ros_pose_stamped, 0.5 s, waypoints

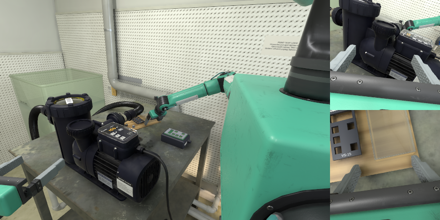R 545 -657 23, 46 -34 -82, -60 -80 0, 100. L 578 66 241, 14 -99 -7, -98 -15 9, 110. Base. Camera 197 288 534, 25 -89 -39, -96 -29 5
right_pose: {position: {x: 0.5446, y: -0.6574, z: 0.0234}, orientation: {x: 0.906, y: -0.300, z: 0.283, w: 0.093}}
right_gripper: {position: 0.0999}
left_pose: {position: {x: 0.5781, y: 0.0663, z: 0.2410}, orientation: {x: 0.576, y: -0.452, z: 0.494, w: 0.470}}
left_gripper: {position: 0.1100}
base: {forward: 0.0000, left: 0.0000, turn_left: 0.000}

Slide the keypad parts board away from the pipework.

right_pose: {position: {x: 0.5329, y: -0.6619, z: 0.0123}, orientation: {x: 0.907, y: -0.300, z: 0.280, w: 0.094}}
right_gripper: {position: 0.1000}
left_pose: {position: {x: 0.5792, y: 0.0662, z: 0.2404}, orientation: {x: 0.575, y: -0.452, z: 0.494, w: 0.470}}
base: {forward: 0.0000, left: 0.0000, turn_left: 0.001}
